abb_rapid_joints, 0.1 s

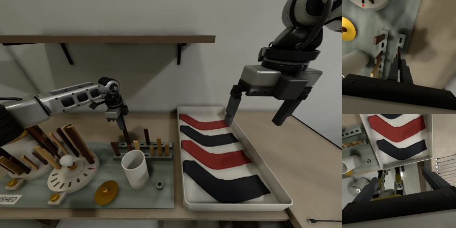R joints 129 51 -102 115 -60 97 -117, 353 -197 375, 0 0 -100, 0 -100 0, 110. L joints 85 38 -87 71 -94 88 -57, 548 251 172, 0 0 -100, 100 1 0, 7. Torso joints 438. Base. Camera 128 2 548, 82 2 -58, 2 -100 0
T_ROB_R: MoveAbsJ [129.4,51.3,-101.7,114.9,-59.9,97.4,-117.0], vmax, fine, tool0;
T_ROB_R: g_MoveTo 110.0;
T_ROB_L: MoveAbsJ [84.8,38.1,-87.3,70.9,-93.6,88.1,-56.7], vmax, fine, tool0;
T_ROB_L: g_MoveTo 6.8;
Set_torso [438.4];
Set_base [0.0,0.0,0.0];

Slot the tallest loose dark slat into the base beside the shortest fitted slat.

T_ROB_R: MoveAbsJ [129.4,51.3,-101.7,114.9,-59.9,97.5,-117.0], vmax, fine, tool0;
T_ROB_L: MoveAbsJ [86.3,38.3,-86.8,71.4,-93.0,89.8,-56.5], vmax, fine, tool0;
T_ROB_L: g_MoveTo 0.0;
Set_base [-0.1,0.1,0.0];
